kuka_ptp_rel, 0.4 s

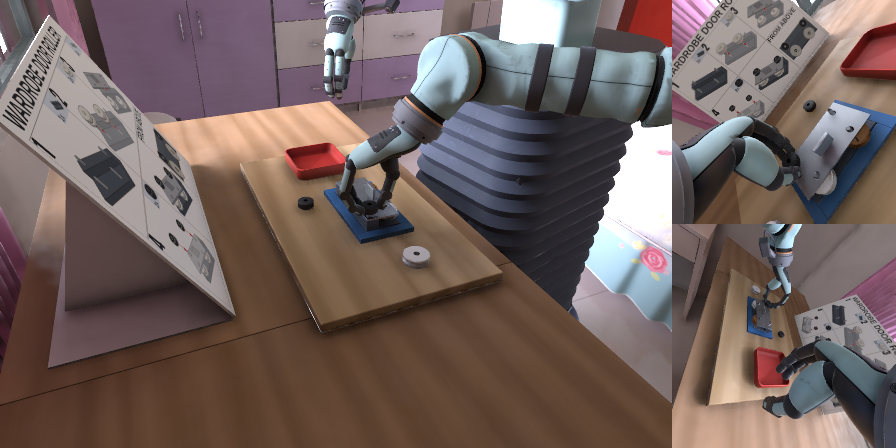R joints 79 64 -98 135 43 -60 92, 375 -112 129, 0 -1 -100, 79 61 0, 33, tips 12 16 104, 20 62 105, 6 62 105. L joints 40 45 -50 104 51 -71 60, 496 137 59, -2 0 -100, -92 38 1, 16, tips 12 -25 104, 20 -52 105, 5 -54 105. Torso joints 253. Base. Camera 838 569 392, -46 -69 -55, -83 56 0

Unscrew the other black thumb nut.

R: PTP_REL {A1 0.06, A2 -0.14, A3 0.00, A4 -0.09, A5 0.12, A6 -0.08, A7 0.02}
L: PTP_REL {A1 -4.83, A2 -17.12, A3 8.13, A4 -2.51, A5 -8.89, A6 -38.14, A7 43.93}
L: GRIP(1.3)
